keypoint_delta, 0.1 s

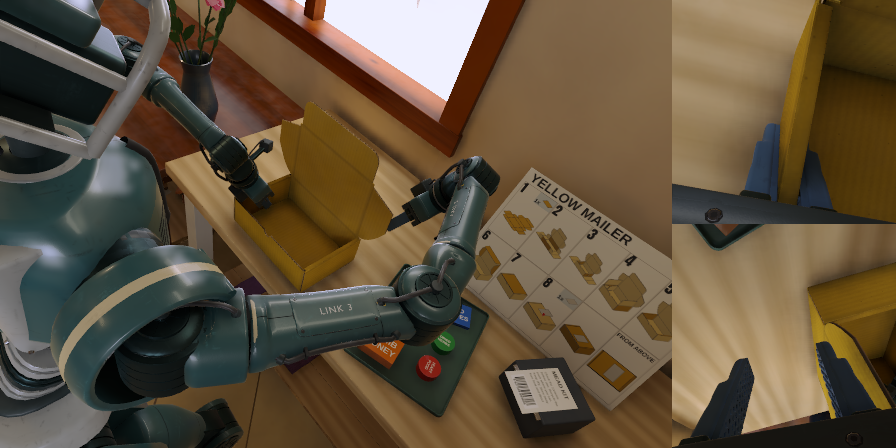R 255 626 636, -37 88 28, -73 -9 -68, 52. L -39 751 766, 36 88 32, 67 0 -74, 9. Base. Camera 773, 13 71 69, 98 -18 0

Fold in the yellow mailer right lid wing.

R500501501501500499501500499 L499511499496498509508498495 B500500500
